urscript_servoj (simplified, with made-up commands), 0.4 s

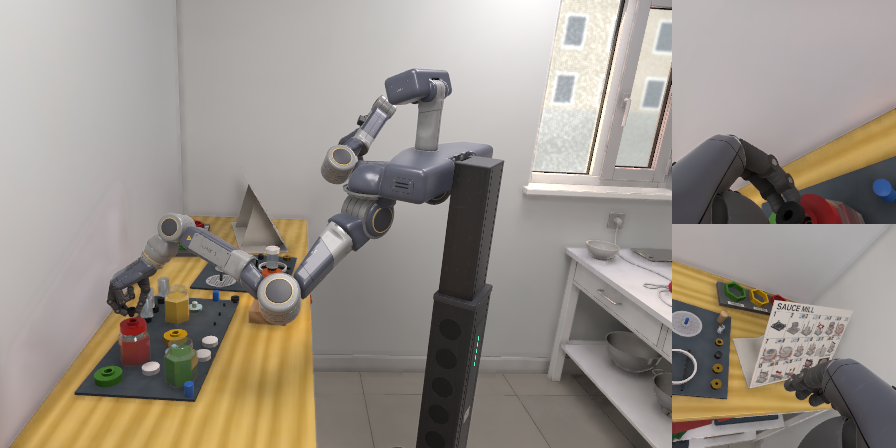R joints -36 103 47 110 -80 -115 -67, 416 -264 402, 0 0 -100, 100 0 0, 96, tips 15 -12 123, 21 106 124, 4 106 125, -13 107 122, -28 104 102. L joints 71 62 -59 76 31 -79 34, 520 565 148, 0 0 -100, -70 -71 0, 13, tips 15 -32 124, 24 -60 125, 6 -61 124, -10 -42 56, -22 -42 51. Torso joints 637. Base. Camera -458 1273 739, 49 -82 -30, -85 -52 6
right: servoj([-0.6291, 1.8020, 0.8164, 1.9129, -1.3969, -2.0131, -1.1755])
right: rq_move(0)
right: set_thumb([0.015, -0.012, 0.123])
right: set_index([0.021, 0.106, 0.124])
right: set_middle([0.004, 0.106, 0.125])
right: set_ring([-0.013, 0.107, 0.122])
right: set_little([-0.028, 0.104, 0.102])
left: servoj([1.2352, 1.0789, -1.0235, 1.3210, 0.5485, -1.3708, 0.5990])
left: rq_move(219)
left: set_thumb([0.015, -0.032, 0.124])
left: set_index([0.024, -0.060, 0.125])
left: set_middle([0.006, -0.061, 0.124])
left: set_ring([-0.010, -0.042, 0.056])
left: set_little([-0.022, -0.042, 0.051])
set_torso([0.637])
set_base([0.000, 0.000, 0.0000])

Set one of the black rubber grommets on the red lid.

left: servoj([1.2527, 1.0405, -1.0379, 1.3401, 0.5209, -1.3456, 0.6037])
left: rq_move(254)
left: set_thumb([0.017, -0.047, 0.119])
left: set_index([0.022, -0.052, 0.122])
left: set_middle([0.006, -0.054, 0.122])
left: set_ring([-0.011, -0.042, 0.057])
left: set_little([-0.021, -0.041, 0.052])
set_base([0.000, 0.000, 0.0003])
